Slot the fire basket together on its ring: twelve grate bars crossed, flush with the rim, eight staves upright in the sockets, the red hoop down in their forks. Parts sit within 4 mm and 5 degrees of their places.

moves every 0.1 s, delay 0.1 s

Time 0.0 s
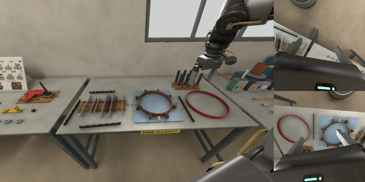C538 R582567355500600500406500467110e611489298 L377565289499600500406499466110e370491227 E480538

hold
R500498500 L500498500
R500493500e500493500 L500493500e500493500
R500486500e500486500 L500486500e500486500
R500479499e500479500 L500480500e500479500
R500475499e499476499 L500475499e501476500
R500471500e498474498 L500471499e502474499
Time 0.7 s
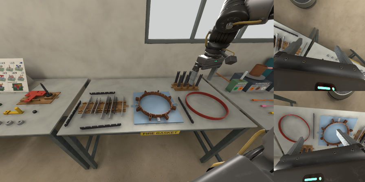C538 R582566355500600500406500467110e611489298 L377565289499600500406499466110e371491227 E480538

R500473500e498475499 L500473500e502475500
R500475500e500477500 L500476500e501477500
R500477500e500477500 L500477500e500477500
R500479500e501478501 L500478500e499478500
R500477500e500477500 L500477500e500477500
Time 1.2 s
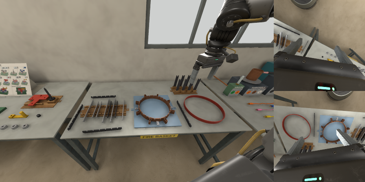C538 R582565355500600500406500467110e610488298 L377563289499600500406499466110e371490227 E480538

R500478500e501478500 L500478500e500478500
R500478500e500477500 L500478500e500478500
R500478500e500478500 L500478500e500478500
R500477500e500477500 L500477500e500478500
R500478500e500478500 L500478500e500478500
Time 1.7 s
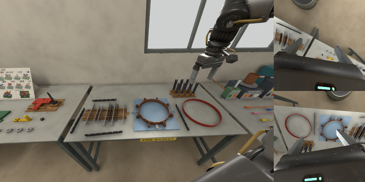C538 R582565355500600500406500467110e610488298 L377563289499600500406499466110e371490227 E480538

R500479500e501478500 L500479500e499478500
R500481500e502479501 L500481500e498479500
R500485500e503482502 L500485500e497482500
hold
L500498500
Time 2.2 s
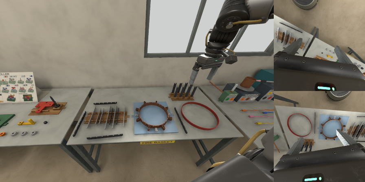C537 R582567355500600500406500467110e611489298 L377565289499600500406499466110e370491227 E480538

R500500500
hold
hold
hold
B500500499
B500500493
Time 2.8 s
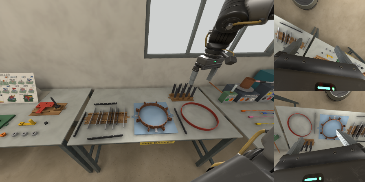C538 R582567355500600500406500467110e611489298 L377565289499600499406499466110e370491227 E480538

B500500484
B500500474
R502500499 B500500465
L502499501 B500500456
R502500499 B500500448
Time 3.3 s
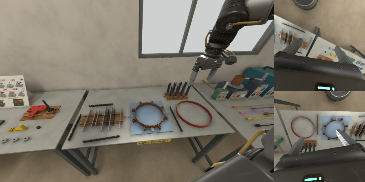C538 R582567354500600500406500467110e613489296 L377565289499600500406499466110e371491229 E480538

B500500441
B500500434
B500500428
R501500500 L501499500 B500500422
R502500500 B500500419
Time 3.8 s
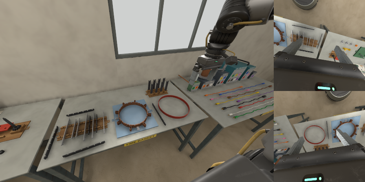C538 R583567354500600500406500467110e614489295 L377565290499600499406499466110e371491231 E480538

B500500417
R501499499 L501500500 B500500416
L500500500 B500500415
B500500414
B500500416
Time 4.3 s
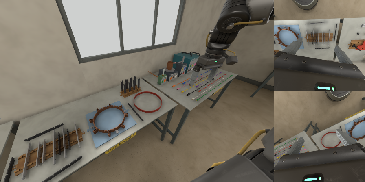C538 R583567354500600500406500467110e611489298 L377565290499600499406499466110e371491227 E480538

B500500420
B500500424
B500500428
B500500434
L499500499 B500500440
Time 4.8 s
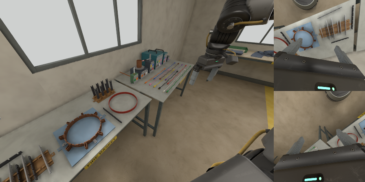C538 R583567354500600500406500467110e611489298 L377565290499600499406499466110e371491227 E480538

R499500500 B500500449
L499500499 B500500457
B500500465
R498499500 B500500473
L499500498 B500500483
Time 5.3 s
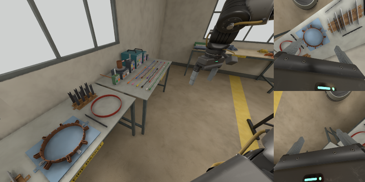C538 R583567354500600500406500467110e611489298 L377565290499600499406499466110e370491227 E480538

R498500500 L499500498
B506500499
B517500501
R499500502 B530500501
B541500500
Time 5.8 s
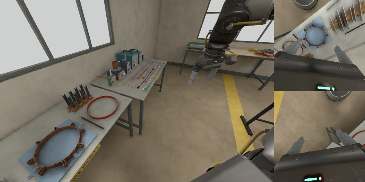C537 R582566355500600501406500467110e611489300 L377564289499600500406499466110e370491229 E480538

B551500500
B560500500
B565500500
B567500500
B568500500
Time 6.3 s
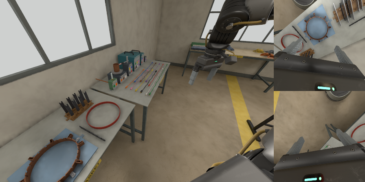C538 R582567355500600500406500467110e611489298 L377565289499600500406499466110e370491227 E480538

B567500500
B562500499
B555500500
B547500500
B536500500
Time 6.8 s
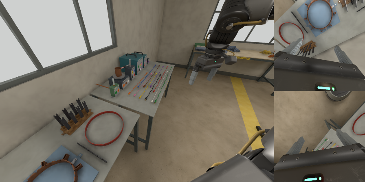C538 R582567354500600500406500467110e611489299 L377565289499600499406499466110e370491228 E480538

B524500500
B511500500
B502500506
B499500519
R500498497 B500500536
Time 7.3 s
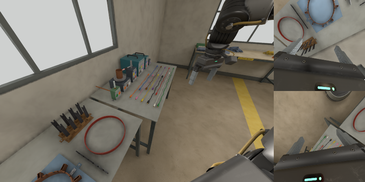C538 R582567354500600500406500467110e611489297 L377565289499600499406499466110e371491226 E480538

L498501499 B500500551
R495500503 L496502501 B500500562
B500500570
L499500498 B500500573
R500499498 L500499497 B500500574
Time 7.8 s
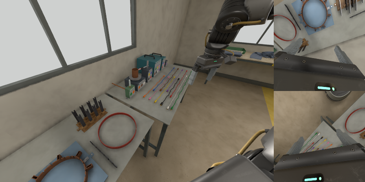C538 R582567355500600500406500467110e611489298 L377565289499600499406499466110e371491226 E480538

B500500569
B500500561
R501501501 B500500548
L502500501 B500500534
R503500499 B500500519
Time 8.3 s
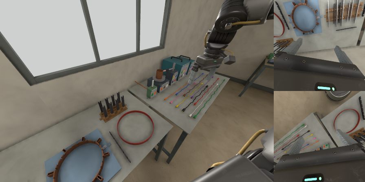C538 R582567355500600500406500467110e611489298 L377565289500600500406499466110e371491226 E480538

L503499501
R503500499
hold
hold
hold
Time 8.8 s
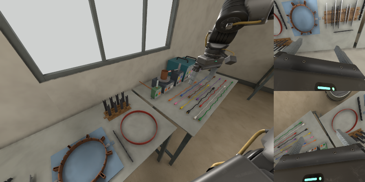C538 R582567355500600500406500467110e611489298 L377565289499600500406499466110e370491227 E480538

hold
hold
hold
hold
hold
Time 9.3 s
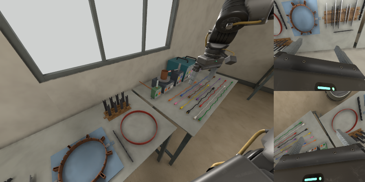C538 R582567355500600500406500467110e611489298 L377565289499600500406499466110e370491227 E480538

hold
E509503
E533510
E567521
E601531
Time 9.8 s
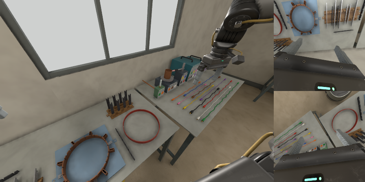C539 R590566349500600500404500473110e615488291 L381564297499600500404499472110e371491235 E484539

E625539
E634541
E626539
E603532
E568521
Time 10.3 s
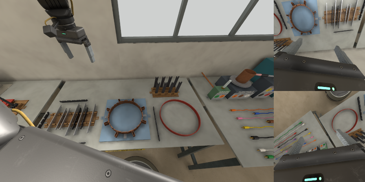C551 R646562269500600500408500539110e629484208 L451560359499600500408499539110e404486318 E523551

hold
hold
hold
hold
hold
hold
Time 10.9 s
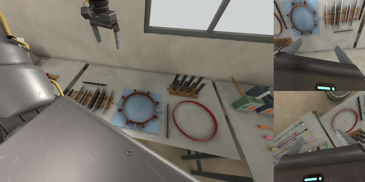C553 R650561251500600500414500550110e625483193 L467559365499600500413499550110e415486330 E530553

hold
L499500500
L495500502501501500500
L488499504502502501500
L480499507502504501500e491497492
L473499508503505501500e488496488
L466499510504507502500e484496485
